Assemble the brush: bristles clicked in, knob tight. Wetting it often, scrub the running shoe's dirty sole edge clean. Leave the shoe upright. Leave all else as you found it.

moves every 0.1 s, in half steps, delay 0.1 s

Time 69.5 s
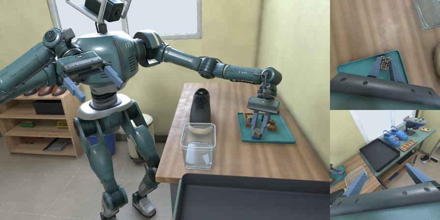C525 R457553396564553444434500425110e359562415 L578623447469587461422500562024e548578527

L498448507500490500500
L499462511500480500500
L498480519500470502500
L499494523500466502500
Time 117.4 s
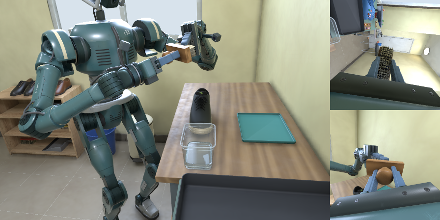C525 R506541435584478550546480414037e393585420 L513539440472515405483402490029e550575549

R498500500586476555500
R498500499586476555500
R500500498588474555500
R500500498586476555500
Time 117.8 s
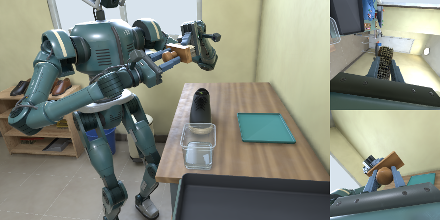C525 R506541435584478550552561440037e389576415 L513539440472516405482402489029e550575549

R500498498586476555500 L499500502
R498498499588476555500
R500500498588476555500
R500500498585476553500
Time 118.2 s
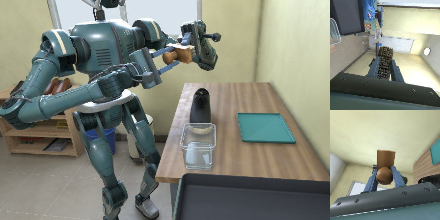C525 R506541435584479551524597501037e387569412 L513539440472516405482402489029e550575549

R500500498585478553500
R499500496588478555500
R499500496588478555500
R499500496586478555500
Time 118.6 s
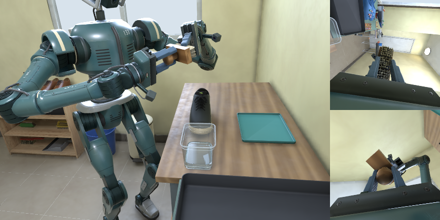C525 R506541436584478551488582555037e386564411 L513540440472516405482402489029e550575549

R499500496586476555500e498458490
R500502498588476555500
R500502498588478555500
R500502498586478555500
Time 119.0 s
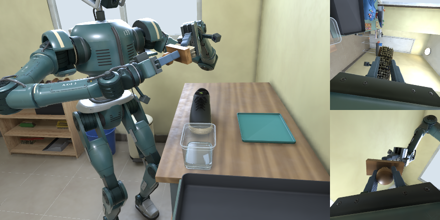C525 R506541435583478550454521586037e385557409 L513540440471516406482402488029e550575549

R500502498586476555500
R500502498583476554500
R500502498557484538500
R498502499522492515500
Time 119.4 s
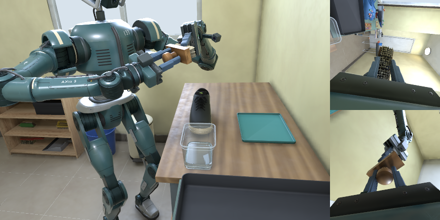C525 R506541435584478550446451569037e385550408 L513540440471516406482402489029e550575549

hold
hold
R500502500500498500514
hold
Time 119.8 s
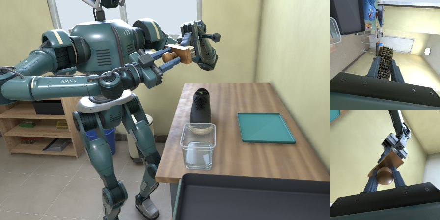C525 R506541435584478550447446565037e385549408 L513540440471516406482402489029e550575549

hold
R498500500498500499500
hold
R500498502485502491500
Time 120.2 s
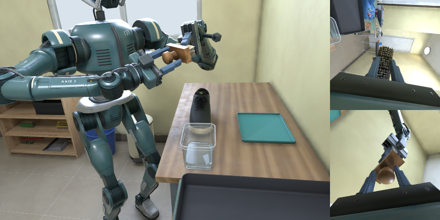C525 R506541435584478550447446565051e385549408 L513539440471516406482402489029e550575549

R500498502470506480500
R500500502446514466500
R500502500426520452500
R500500500417522446500
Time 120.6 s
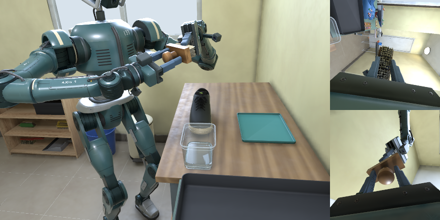C525 R506541435583478551445479581051e385551408 L513539440471516406482402489029e550575549

R500500500414522445500
R500500502412522445500
R500500500414522445500
R500500500414522445500
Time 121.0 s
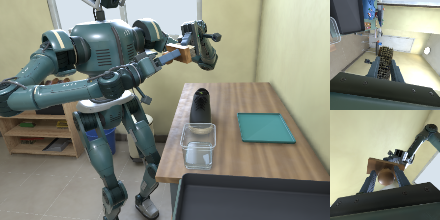C525 R506541435583479551465552578051e385558409 L513539440471516406482402489029e550575549

R500500500414524445500
R500500502414524445500
R500500500414522445500e504526507
R500500500414522445500
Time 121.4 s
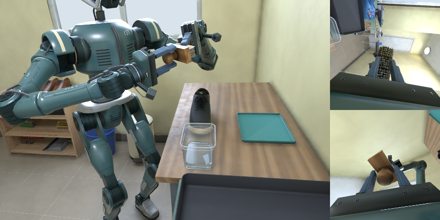C525 R506541435583479551511597523051e387567411 L513539440471516406482402489029e550575549

R500500500414522445500
R499500502414522445500
R500498500414522445500
R500498500414522445500
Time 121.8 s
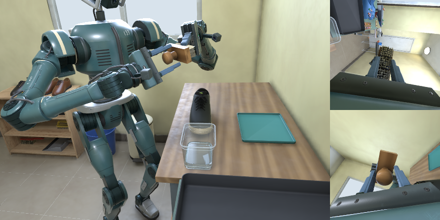C525 R506541435583478551546578458051e388574414 L513539440471516406482402489029e550575549

R500500500414522445500
R500500500414522445500
R500500502412522443500
R500500500414524443500
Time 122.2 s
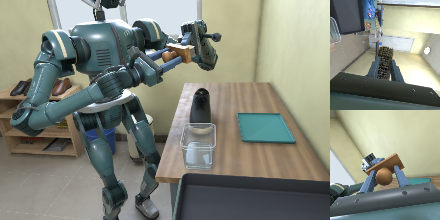C525 R506541435583479551555523420051e391580416 L513539440471516406482402489029e550575549

R500500500414522445500
R500500500414522445500e514524517
R500500500414522445500
R500500500414522445500
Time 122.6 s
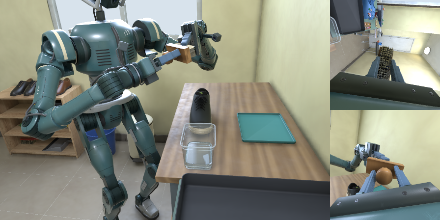C525 R506541435583478551535449421051e394586420 L513539440471516406482402489029e550575549

R500498502414522445500
R500498500414524445500
R500500500414524445500
R500500500412522445500
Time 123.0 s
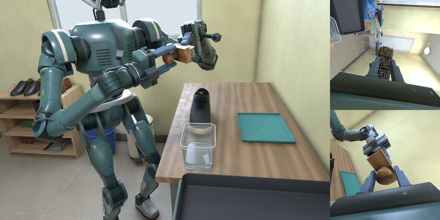C525 R506541435584478550495405468051e398592425 L513539440471516406482402489029e550575549

R500498500415522447500
R500500500441514463500
hold
hold
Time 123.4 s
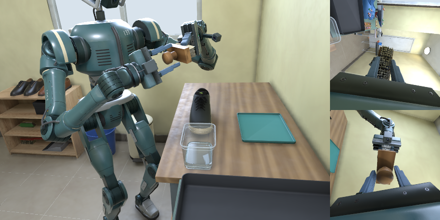C525 R506541435583478551464409520051e402596429 L513539440471516406482402489029e550575549

R500500500500500500500
hold
R500500500500500500460
R500500500500500500460
R500500500500500500460
R500500500500500500490
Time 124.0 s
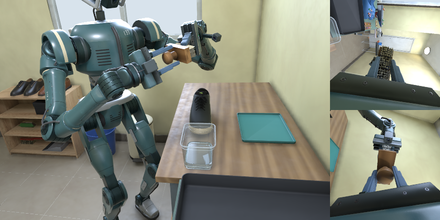C525 R506541435583478551464409520037e402596429 L513539440471516406482402489029e550575549

R500500500502500501490
R500500500515498509490
R500500500529492518500
R500500500551486533500
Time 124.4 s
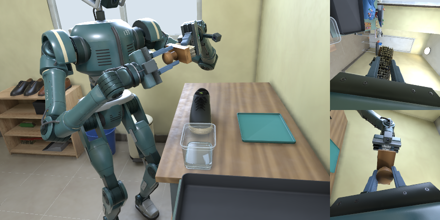C525 R506541435583478551468406513037e402595429 L513539440471516406482402489029e550575549

R500500502574482548500
R500500502583478554500
R500500500586476555500e478476477
R500500500586476557500
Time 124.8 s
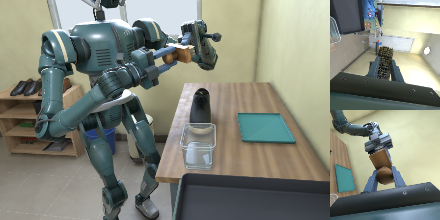C525 R506541435583478551501409458037e398591425 L513539440471516406482402489029e550575549

R500500500586478557500
R499500502586478555500
R500500500586476555500
R500500500586476555500
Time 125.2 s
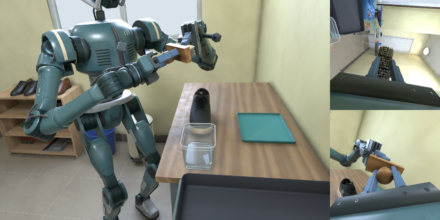C525 R506541435584478550535452420037e394587421 L513539440471515405483402490029e550575549

R500500500586476557500
R498500500588476557500
R498498500586476555500e485462479
R500498498585476553500
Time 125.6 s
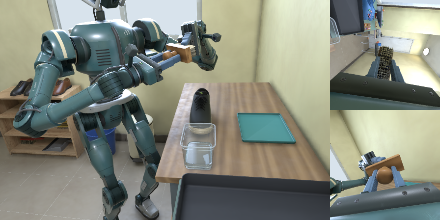C525 R506541435584479550554527420037e391581417 L513539440472515405483402490029e550575549

R500498498588474555500
R500498498588476555500
R500498498588476555500
R500498498587476553500
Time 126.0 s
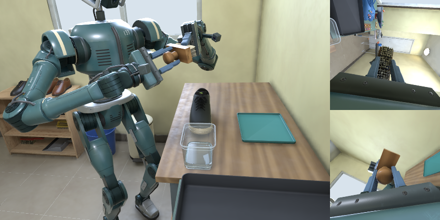C525 R506541435584479550537590476037e387571413 L513539440472516405482402489029e550575549

R500500498585478553500
R500500498588478555500
R500500498588476555500
R501500498588476555500
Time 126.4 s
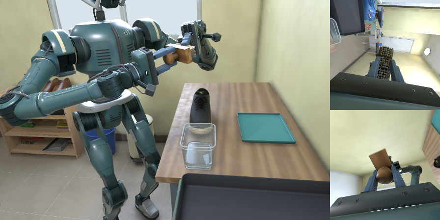C525 R506541435584479550504594534037e386566411 L513539440472516405482402489029e550575549

R501500498586478555500
R500500498586478555500
R500502498586478555500e498462492
R501502498588478555500
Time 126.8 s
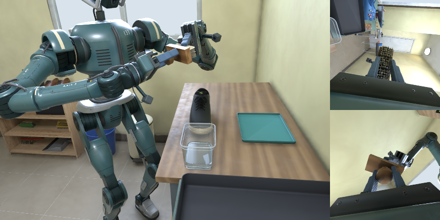C525 R506541435583479551460540583037e385557409 L513540440471516406482402489029e550575549

R501502498588478555500
R500502498586476555500
R500502498583478554500
R500502500557484538500
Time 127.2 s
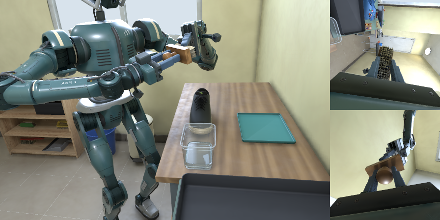C525 R506541435583478551445465576037e385551408 L513540440471516406482402489029e550575549

R500502500522492515500
hold
hold
R498502500498500500513
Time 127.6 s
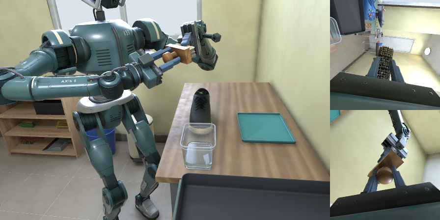C525 R506541435583478551446446565037e385549408 L513540440471516406482402489029e550575549

hold
R500502500
hold
R500500502495500495500
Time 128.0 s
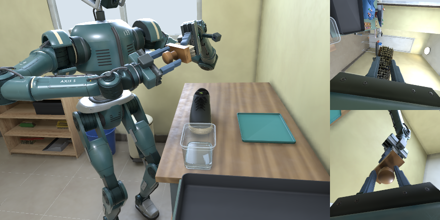C525 R506541435584479550447446565050e385549408 L513539440471516406482402489029e550575549

R499500502480504484500
R500500502458510473500
R500500500437516460500
R500498500420522450500
